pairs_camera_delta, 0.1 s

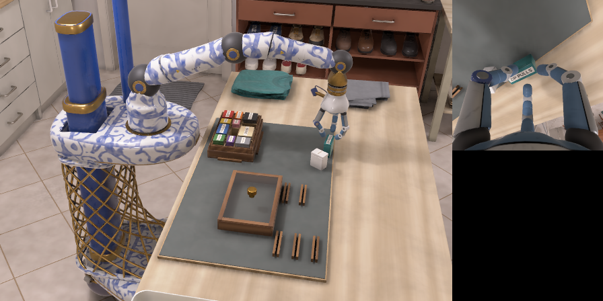R 347 -60 1818, 0 84 55, 99 -9 14, 37, tips 0 -27 147, 23 13 146, -23 13 146. Base. Camera 1038, 0 -83 -55

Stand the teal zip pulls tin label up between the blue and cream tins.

position x=+0 y=+9 z=+6 grip=+1 thumb thumb_x=+0 thumb_y=+1 thumb_z=+0 index index_x=+0 index_y=+0 index_z=+0 middle middle_x=+1 middle_y=+0 middle_z=+0 | base forward=+0 left=+0 turn_left=+0.0
